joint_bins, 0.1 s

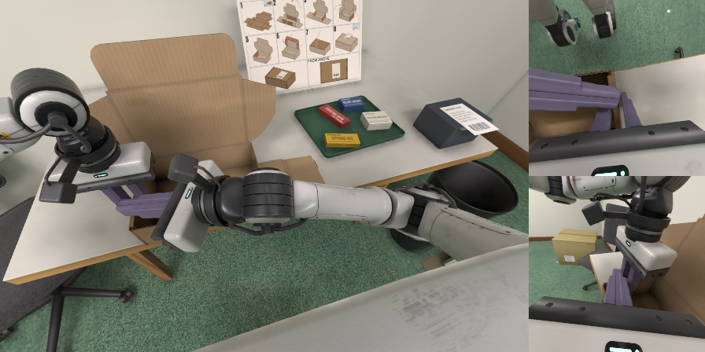R joints 42 22 -66 127 -154 52 26, 390 150 906, 41 83 -37, 90 -44 0, 0. L joints 77 39 -77 109 -98 98 -114, 429 156 827, 0 0 -100, 3 100 0, 22. Torso joints 275. Base. Head -16 52. Camera 142 -21 1237, 59 -17 -79, -27 -96 0

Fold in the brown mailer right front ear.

130 147 129 140 146 119 120 80 128 127 128 128 128 128 129 0 128 128 128 128 128 128
